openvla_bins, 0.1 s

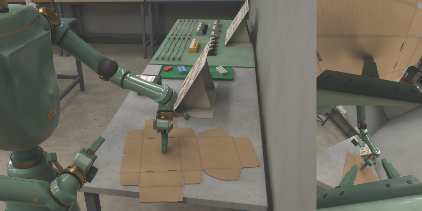R -192 136 1103, 33 -48 81, 38 -72 -58, 71. L 24 172 1405, -3 99 11, -19 10 -98, 0. Base. Camera 805, -4 -89 -45

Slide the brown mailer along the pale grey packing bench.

128 128 128 128 128 128 165 128 123 126 128 128 128 0 128 128 128
